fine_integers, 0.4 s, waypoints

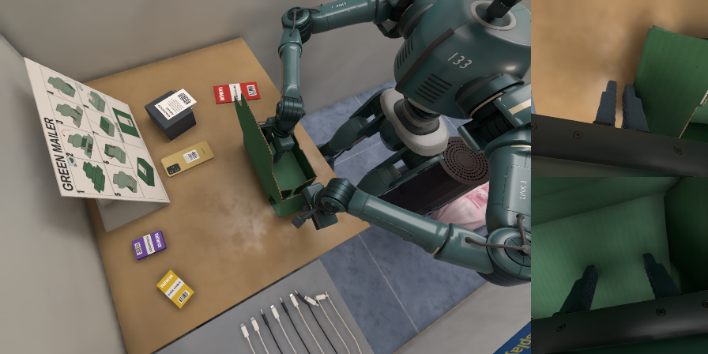R 495 -36 16, 17 1 -99, 6 -100 0, 60. L 477 209 51, 8 -12 -99, 4 -99 12, 10. Base. Camera 709 345 766, -20 -36 -91, -94 33 7
49522,-3589,1613,-31248,-917,-2623,5969,47682,20876,5100,30191,630,1142,982,0,0,0

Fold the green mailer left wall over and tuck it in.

49542,-3659,341,-31270,-880,-2582,5995,47899,17956,5345,26403,-81,2363,3825,-1,-5,-2
